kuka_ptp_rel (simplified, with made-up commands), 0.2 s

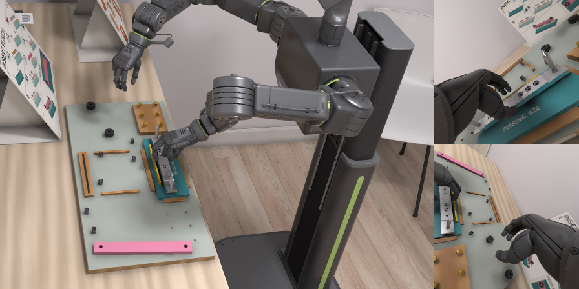R joints 90 61 -90 108 85 -53 9, 535 -202 173, 0 0 -100, 77 64 0, 30, tips 12 18 104, 20 60 105, 5 60 105, -9 33 55, -18 33 50. L joints 104 4 -134 121 32 -81 141, 459 -4 61, 29 -2 -96, -96 -3 -29, 32, tips 12 -17 104, 20 -61 105, 5 -62 106, -8 -34 52, -18 -33 46. Torso joints 689. Base. Camera 827 1305 1208, -29 -73 -62, -96 26 14

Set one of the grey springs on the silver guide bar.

R: GRIP(29.6)
L: PTP_REL {A1 1.93, A2 0.85, A3 1.41, A4 1.33, A5 1.68, A6 0.01, A7 -1.10}
L: GRIP(32.6)
L: SET_ring({ring_x 0.0, ring_y 0.9, ring_z 1.2})
